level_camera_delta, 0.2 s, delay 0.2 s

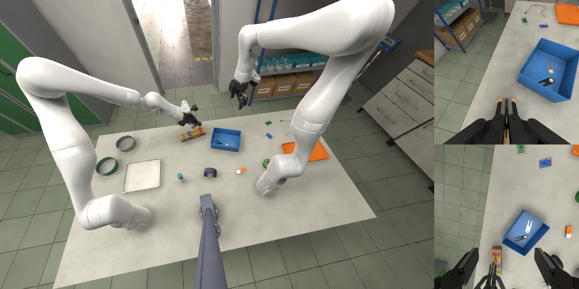R 103 547 611, -9 100 3, 39 6 -92, 85. L -119 698 589, 59 76 25, 40 0 -92, 1. Camera 811, 0 85 53, 100 0 0

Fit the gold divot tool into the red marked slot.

R500500500 L499506500500500500499
